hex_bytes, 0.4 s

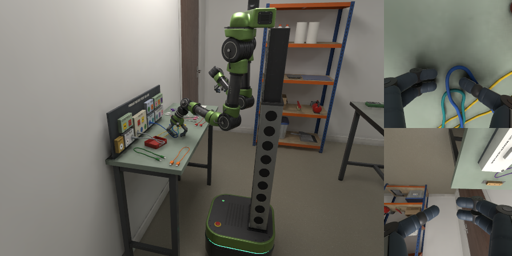R 248 492 2031, 3 80 60, -100 -1 5, 27, tips 0 -22 129, 12 21 131, -12 21 130. L -100 682 1545, 0 100 1, -100 0 -2, 34, tips 0 26 130, 12 -25 131, -12 -25 130. Base. Camera 1544, 0 37 93, 100 0 0

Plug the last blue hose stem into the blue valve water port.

800800800800800800CA18008008008008008008008008007F57FB69D800800800B9D800800800800800800800800800800800800
